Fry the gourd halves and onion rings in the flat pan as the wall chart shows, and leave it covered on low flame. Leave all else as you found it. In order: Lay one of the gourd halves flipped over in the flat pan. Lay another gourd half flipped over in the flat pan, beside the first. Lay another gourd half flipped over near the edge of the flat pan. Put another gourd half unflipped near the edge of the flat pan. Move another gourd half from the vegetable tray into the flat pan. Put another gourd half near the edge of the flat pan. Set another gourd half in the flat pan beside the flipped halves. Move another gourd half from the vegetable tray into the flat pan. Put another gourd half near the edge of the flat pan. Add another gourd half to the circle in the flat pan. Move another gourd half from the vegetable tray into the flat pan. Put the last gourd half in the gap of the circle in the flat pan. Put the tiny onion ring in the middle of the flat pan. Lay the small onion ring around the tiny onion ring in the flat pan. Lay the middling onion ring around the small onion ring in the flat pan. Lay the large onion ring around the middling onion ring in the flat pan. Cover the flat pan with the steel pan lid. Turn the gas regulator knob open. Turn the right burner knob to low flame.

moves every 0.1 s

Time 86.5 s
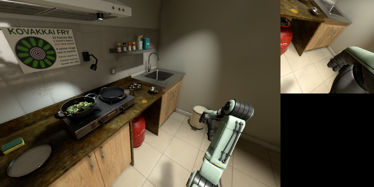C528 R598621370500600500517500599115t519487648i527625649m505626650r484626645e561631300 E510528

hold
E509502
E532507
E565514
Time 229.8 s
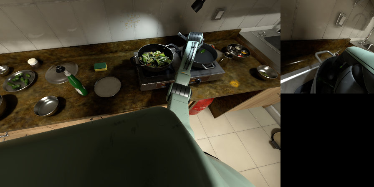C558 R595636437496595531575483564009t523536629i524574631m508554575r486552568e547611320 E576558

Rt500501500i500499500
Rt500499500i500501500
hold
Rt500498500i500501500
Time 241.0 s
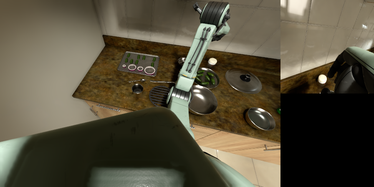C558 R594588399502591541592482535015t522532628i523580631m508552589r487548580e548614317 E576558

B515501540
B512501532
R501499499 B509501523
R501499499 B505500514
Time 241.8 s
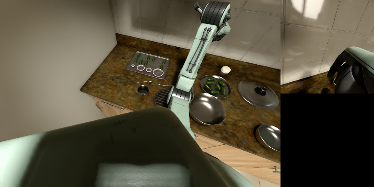C557 R595588399502591541592482535015t522532628i523580631m508552589r487548580e548614317 E576558

hold
R489513504498504501500
R477527508496509503500
R468537512495512504500
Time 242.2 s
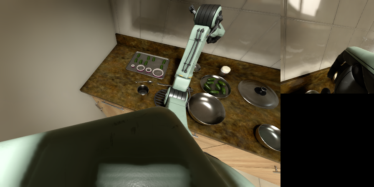C557 R590594400503592538594485529015t522532628i523580631m508552589r487548580e543616318 E576558

R464543514494513504500
R463544514494514503500
R464544513494514503500
R464543512494514504500
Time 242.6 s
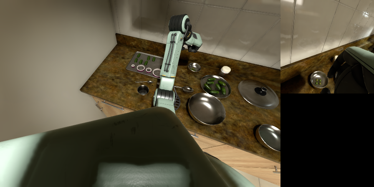C558 R574613406505596529599492510015t522532628i523580631m508552589r487548580e530620319 E576558

R464543511494514504500
R464543511494514504500
R464544511495514503500
R466543510496513503500
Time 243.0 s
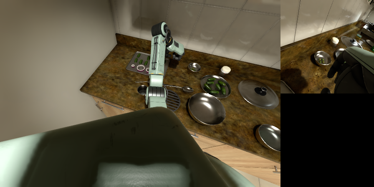C558 R559633410505598520599497488015t522532628i523580631m508552589r487548580e520617322 E576558

R467541510496512503500
R472534508496510502500
R478528506497508502500
R487516504499505502500
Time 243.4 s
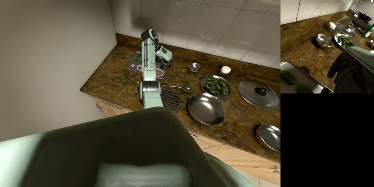C558 R547647413505599514596499474015t522532628i523580631m508552589r487548580e513611326 E576558

R497504501
R500500499
hold
R500502501501499500500
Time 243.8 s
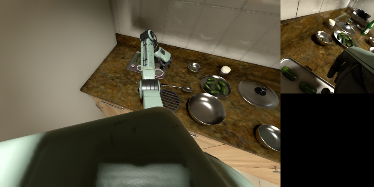C557 R545650414504599513596500471015t522532628i523580631m508552589r487548580e513610327 E576558

R503515510504498499500
R507529519508496498500
R507532518509496498500
R504527512507497499500
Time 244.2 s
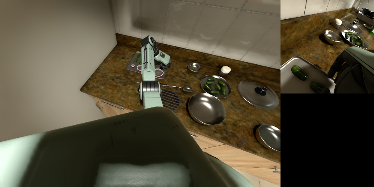C558 R547658419505598521597500475015t522532628i523580631m508552589r487548580e514612325 E576558

R502519507
R501514502
R498508501
R494504502
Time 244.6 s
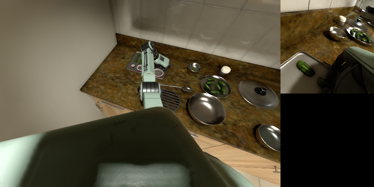C558 R547667422505597525597501477015t522532628i523580631m508552589r487548580e514613325 E576558

R492501502
R493500502
R498500504
R503500507
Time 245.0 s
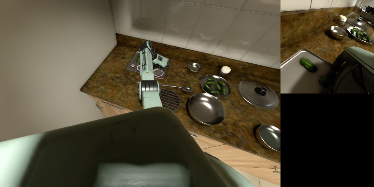C557 R545667424505597525597501477015t522532628i523580631m508552589r487548580e512610326 E576558

R504502505
R501505501
R500505499i500501500
hold
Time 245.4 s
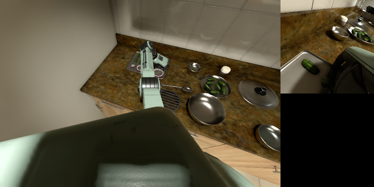C557 R546667425505597526597501477015t522532628i523580630m508552589r487548580e513607328 E576558

hold
Rt500503501i500498501
Rt500504501i500496501
hold
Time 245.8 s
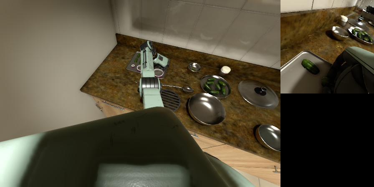C557 R546667425505597526597501477011t523535628i523577630m508552589r487548580e513608328 E576558

Rt499503500i500496500
Ri500495500
Rt499499500i500500501
Rt500501499i501497499m500500499r500500499
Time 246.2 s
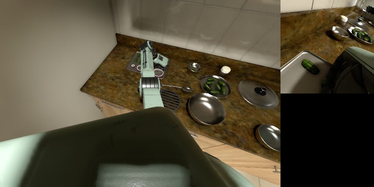C557 R546667425505597526597501477009t523535628i524575630m508552589r487548580e513607328 E576558

Rt500506498i501494497m500500496r500500496
Rt501509497i502492496
Rm500500496r500500496
R500502499t500510497i501490496m500500496r500500497
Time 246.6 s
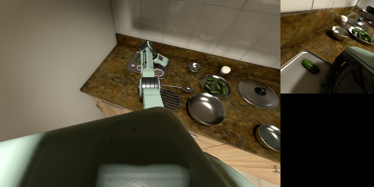C557 R546667425505597526597501477008t523536628i525575630m508552585r487548575e513608328 E576558

R500497499i501490496m500500496r500500497
R501489499m500500496r500501497
R501480499
R501474498501499500500t501507496i501493497m500500496r500501497
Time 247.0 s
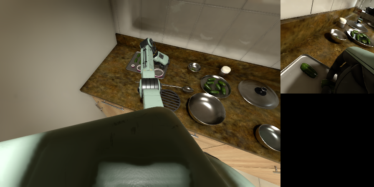C558 R546661425505597525597501477008t522536629i524574630m508552580r487549572e513609327 E576558

R504470495501498499500t501504498i500496499r500501497
R507468492501497499500t501505497m500501497r500501497
R510471488502496498500t501507497i501494497m500501498r500501498
R513475485503495498500i502492497m500501498r500502498
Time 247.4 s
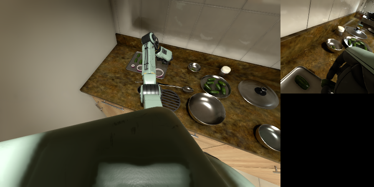C558 R549648421506596529598500482009t523536629i524575631m508553576r486551568e514615323 E576558

R514478483503494498500t501508497i502491496m500501499
R515477481503493497500t501509496i502490495
R517474478504492496500t501510496
R518472476504491496500t501512495i502489494
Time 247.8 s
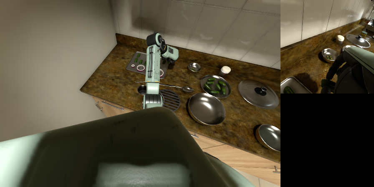C558 R555639413506594534600497492009t523536629i524574631m508554576r486552567e517626315 E576558

R520469474504491497500
R522466472505490497500
R522465471506489496500
R523465469506489495500
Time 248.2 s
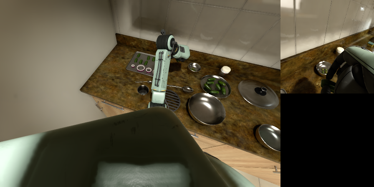C558 R565622400505590543599490509009t523536629i525574631m508554576r486552567e523634308 E576558

R523464468506489496500
R523463468506489496500
R524463468506489496500
R524463468506490496500
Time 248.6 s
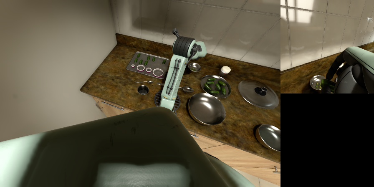C558 R576605386502585553595482524009t523536629i525574631m508554576r486552567e532637302 E576558

R521467471505490496500
R518471475504491496500
R512481484503495498500
R505493494t501511495i500490495
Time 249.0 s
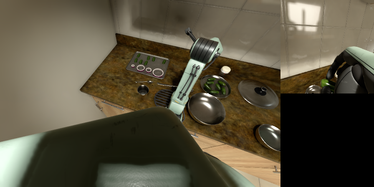C557 R582595377501582557591476533009t523536629i525574631m508554576r486552567e542636300 E576558

R500499500500499500500t501510496i500491496
R499500501t501507497i500494497
Rt501506498i501495498
hold
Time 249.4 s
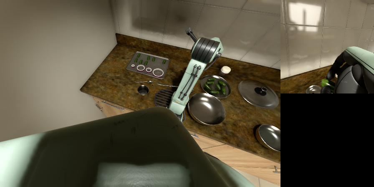C558 R582595377500582557591476534009t523536629i524574631m508554576r486552567e542636300 E576558

hold
B500500499
B498500494
B496500485
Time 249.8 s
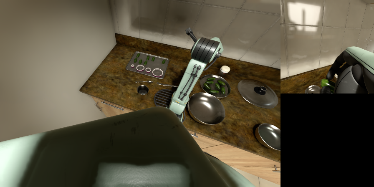C558 R582595377500582557591476534009t524536629i524574631m508554576r486552567e542636300 E576558

B494500475
B492500466
R501500499 B490500459
R501500499 B488501452
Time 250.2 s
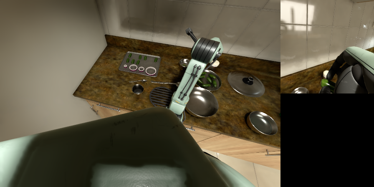C558 R582595377500582557591476534009t524536629i524574631m508554576r486552567e542636301 E576558

B486501446
B485501442
R500499499500501500500 B485501439
B484501436
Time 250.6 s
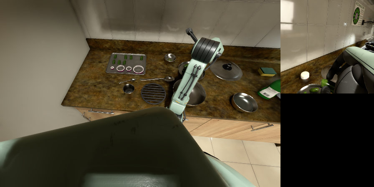C558 R583595377501582557591476533009t524536629i524574631m508554576r486552567e542636301 E576558

B483501435
B484501436
B485501438
B485501442
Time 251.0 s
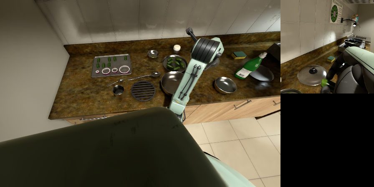C557 R583595377500582557591476533009t524536629i524574631m508554576r486552567e542636301 E576558

B486501447
B488501452
B490501459
B492500467
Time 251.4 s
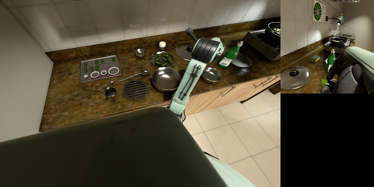C557 R583595377500582557591476533009t524536629i524574631m508554576r486552567e542636301 E576558

R500501501 B494500476
B496500484
R498500501
hold
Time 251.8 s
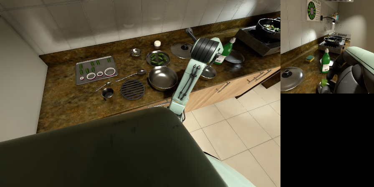C557 R582595377500582557591476533009t524536629i524574631m508554576r486552567e542636300 E576558

hold
hold
hold
hold
B501500500
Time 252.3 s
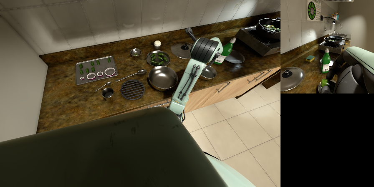C558 R582595377501582557591476533009t524536629i524574631m508554576r486552567e542636300 E576558

B504500500
B508500500
B511500501
B514500501
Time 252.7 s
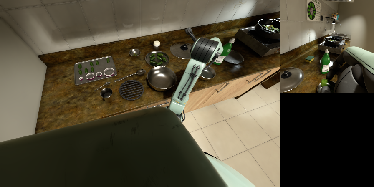C557 R582595377501582557591476533009t524536629i524574631m508554576r486552567e543636300 E576558

B518500501
B521500501
B524500502
B527500502
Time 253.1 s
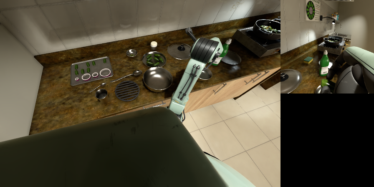C558 R582595377501582557591476533009t524536629i524574631m508554576r486552567e544636301 E576558

B530500502
Rt500506497 B533500502
B536500503
B539500503
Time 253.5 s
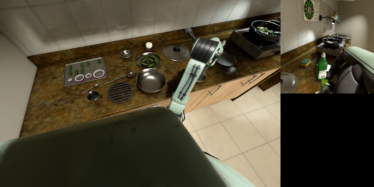C557 R582595377501582557591476533009t523536629i524574631m508554576r486552567e542636300 E576558

B541500503
B543500503
B546500504
B549500504
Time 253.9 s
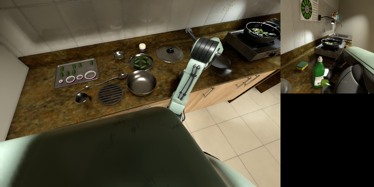C557 R582595377501582557591476533009t523536629i524574631m508554576r486552567e542636300 E576558

B551500504
B553500504
B555500504
B557500504
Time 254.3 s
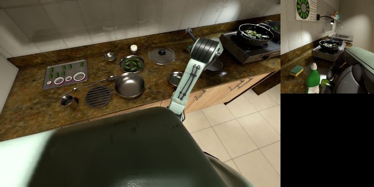C558 R582595377501582557591476533009t523536629i524574631m508554576r486552567e542636300 E576558

B559500504
B561500505
B562500505
B563501505
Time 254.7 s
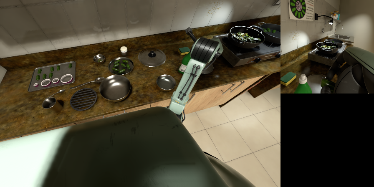C558 R582595377501582557591476533009t523536629i524574631m508554576r486552567e545636301 E576558

B564501505
B565500503
B566500502
B567500505
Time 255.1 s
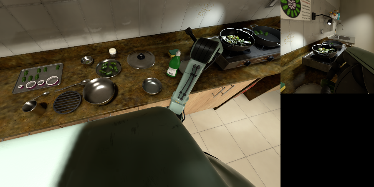C558 R582595377501582557591476533009t523536629i524574631m508554576r486552567e542636300 E576558

B567501506
B567500505
B568500503
B568500504
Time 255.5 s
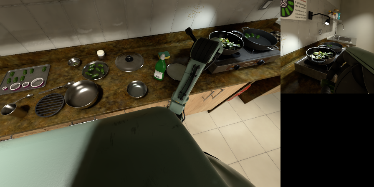C558 R582595377501582557591476533009t523536629i524574631m508554576r486552567e546636301 E576558

B568501506
B567501505
B567500504
B566500503
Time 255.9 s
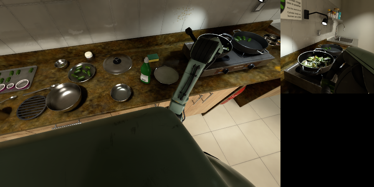C558 R582595377501582557591476533009t523536629i524574631m508554576r486552567e542636300 E576558

B566500505
B565500505
B564500505
B562500505
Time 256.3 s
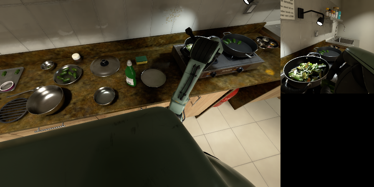C558 R582595377500582557591477533009t523536629i524574631m508554576r486552567e542636300 E576558

B560501505
B559501504
B558500502
B556500502
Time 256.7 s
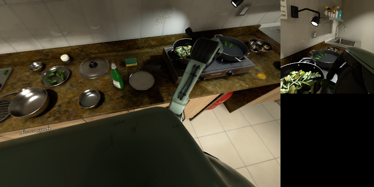C558 R582595377501582557591476533009t523536629i524574631m508554576r486552567e542636300 E576558

B554500504
B552500504
B550500504
B547500504
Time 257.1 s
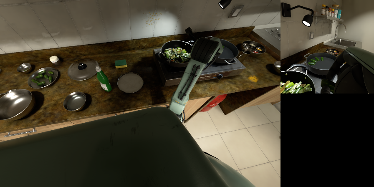C558 R582595377500582557591477533009t523536629i524574631m508554576r486552567e542636300 E576558

B545500504
B542500503
B540500503
B537500503
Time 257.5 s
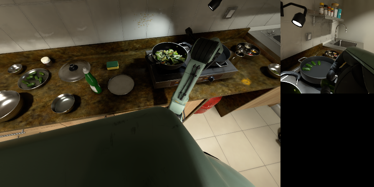C558 R582595377500582557591477533009t523536629i524574631m508554576r486552567e542636300 E576558

B534500503
Rt499506497 B531500502
B528500502
B525500502
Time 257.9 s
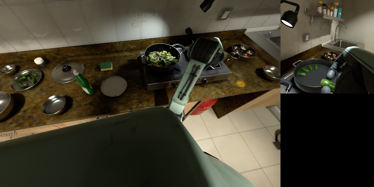C558 R582595377500582557591477533009t523536629i524574631m508554576r486552567e542636300 E576558

B522500502
B519500501
B516500501
B513500501
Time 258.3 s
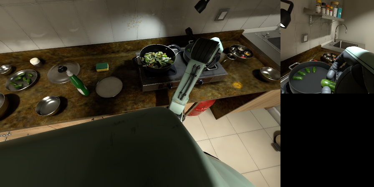C558 R582595377500582557591477533009t522536629i524574631m508554576r486552567e542636300 E576558

B509500500
B506500500
hold
hold
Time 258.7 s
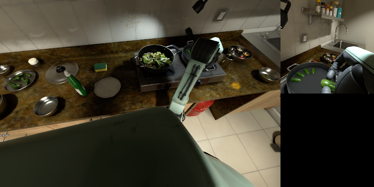C558 R582595377500582557591477533009t522536629i524574631m508554576r486552567e542636300 E576558

hold
R502506516497493498500
R505514534495485497500
R508519544493480496500i501494497
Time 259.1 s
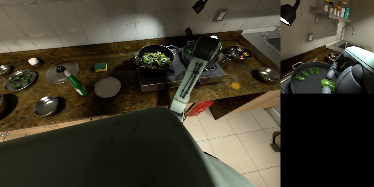C557 R583598385496584553587476544009t522536629i524574631m508554576r486552567e544635301 E576558

R508520548493478496500t501507497i501493497
R507519548493478496500t501509496i501492496
R507519546494478495500t501510496i502490496
R507519543495480495500t501511495i502490495
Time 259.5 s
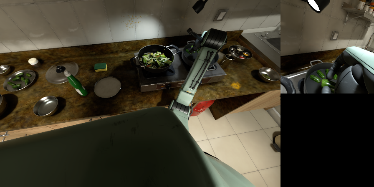C558 R585607405486591540565478573009t522536629i524574631m508554576r486552567e550627306 E576558

R506518539495482496500t501512495i502489495
R505517536496483497500
R504519532497485497500
R504522529497486497500
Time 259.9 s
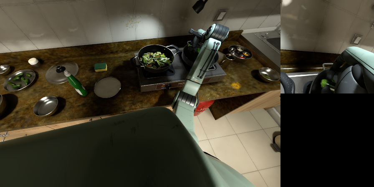C558 R587615420482594528543482588009t522536629i524574631m508554576r486552567e555616313 E576558

R503526520498490498500
R502531509
R501529502501500499500
R500522499i502490495
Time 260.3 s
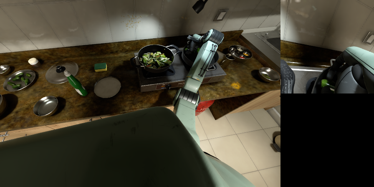C558 R588628425481595524535483592009t522536629i524574631m508554576r486552567e555615313 E576558

R500516499t501508496i501493496
R500513500t501506497i501495497
R500507500
hold
